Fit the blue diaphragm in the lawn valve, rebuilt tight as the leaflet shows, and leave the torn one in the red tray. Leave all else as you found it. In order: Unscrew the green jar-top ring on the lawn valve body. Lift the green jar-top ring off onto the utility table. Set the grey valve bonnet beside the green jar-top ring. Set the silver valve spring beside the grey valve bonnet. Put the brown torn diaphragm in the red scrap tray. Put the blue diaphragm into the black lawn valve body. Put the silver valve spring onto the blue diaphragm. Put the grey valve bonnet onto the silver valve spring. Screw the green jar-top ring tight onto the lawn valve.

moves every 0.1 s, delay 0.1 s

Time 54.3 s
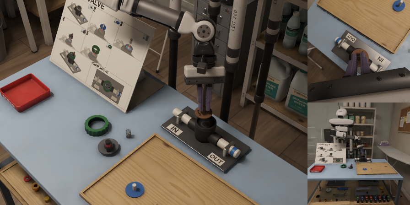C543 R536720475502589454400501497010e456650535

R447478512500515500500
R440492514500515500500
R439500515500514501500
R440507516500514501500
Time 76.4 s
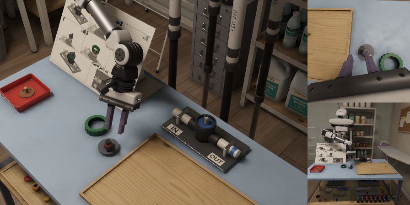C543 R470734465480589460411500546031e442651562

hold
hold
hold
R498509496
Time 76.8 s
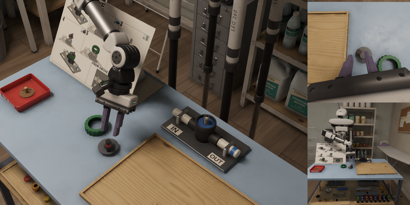C543 R468735464478589460412500548031e442652562

R496518492
R494523490e500513490
R495520491e500511492
R497512495e500507495
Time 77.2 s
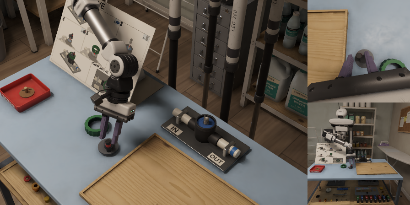C543 R467742461478589460412500548031e442656559

Re500504498
hold
R500500500500500500469
R500500500
hold
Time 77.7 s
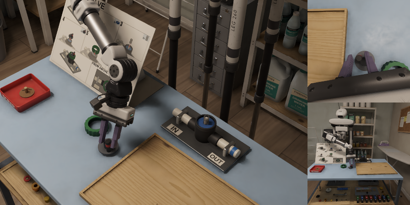C543 R466744460478589460412500548031e442658558

hold
hold
hold
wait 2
R502487500500499500500
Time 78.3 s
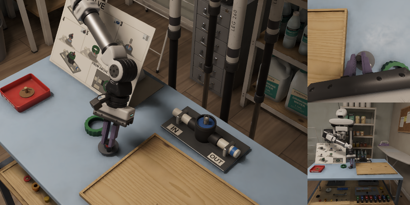C543 R466744460478589460412500548015e442658558

R506474501500497500500
R519467502500494500500
R534471504500492499500
R547476505500490500500e506482494
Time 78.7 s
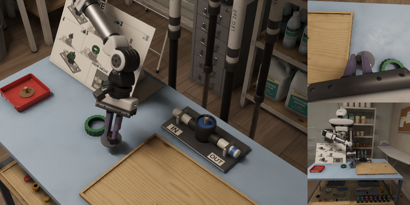C543 R471734461480589459410500543015e443653560

R551480506500489500500e507483491
R553483506500488500500e508486488
R553484506500488499500
R553485506500488500500
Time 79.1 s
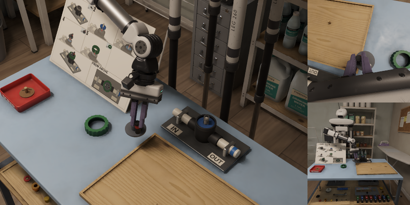C543 R491727464487589456404500528015e445646557

R553485507500489500500
R553485507501489500500e506507480
R553484507501489499500e507510478
R553486506500489499500
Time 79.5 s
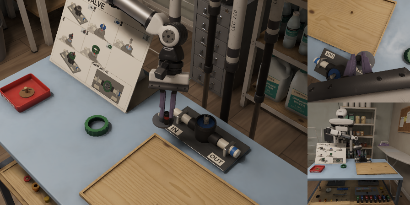C543 R513720467494589455401500513015e449645550

R553486506500489500500
R554489507500489500500
R552492507500489500500
R540502505500491500500
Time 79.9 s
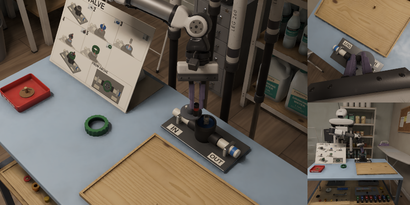C543 R534715470501589455400500498015e455645539

R526508503500493500500
R513508502
hold
hold
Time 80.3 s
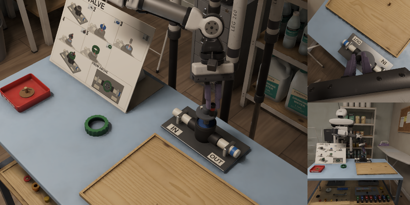C543 R544717471505589455401500490015e460645532

hold
R500506500
R500511500
R500515500
R500516499
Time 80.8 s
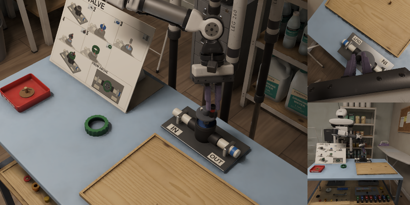C543 R544719471505589455401500490015e460647531

R500517500
R500515500
R500509500
R500504500
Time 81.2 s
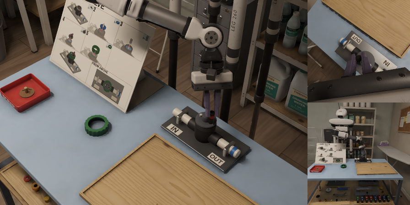C543 R544726471505589455401500490015e460650529

hold
hold
R500502500500500500516
hold
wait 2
